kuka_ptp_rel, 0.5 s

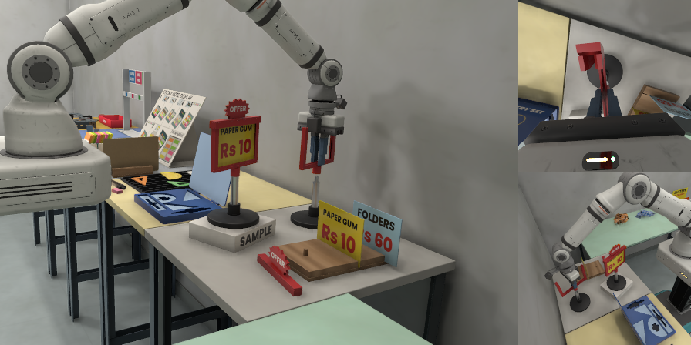R joints 9 52 77 0 52 151, 701 -98 169, -1 0 -100, 35 -94 0, 10. Torso joints 607. Base. Camera -110 -1063 423, 53 82 -23, 84 -54 4

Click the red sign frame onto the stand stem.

PTP_REL {A1 0.05, A2 1.00, A3 -0.32, A4 0.01, A5 -0.67, A6 -0.06}
GRIP(7.8)
